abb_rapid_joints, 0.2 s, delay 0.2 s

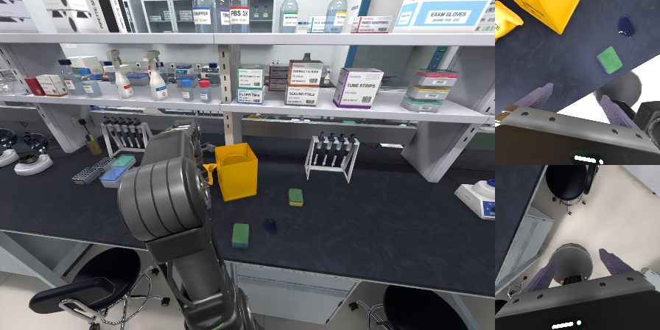R joints -76 8 -67 107 -13 74 13, 432 -192 216, 0 0 -100, 1 -100 0, 98. L joints 66 -13 0 101 -8 74 -64, 187 578 217, 0 0 -100, 0 -100 0, 110. Torso joints 540. Camera 24 71 716, 49 65 -58, 80 -60 0
T_ROB_R: MoveAbsJ [-76.2,7.6,-67.3,106.9,-13.2,73.6,12.7], vmax, fine, tool0;
T_ROB_R: g_MoveTo 98.0;
T_ROB_L: MoveAbsJ [65.8,-12.7,0.5,100.7,-8.5,73.9,-64.3], vmax, fine, tool0;
T_ROB_L: g_MoveTo 110.0;
Set_torso [540.3];

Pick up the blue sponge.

T_ROB_R: MoveAbsJ [-81.9,6.2,-61.8,113.5,-13.9,67.8,19.4], vmax, fine, tool0;
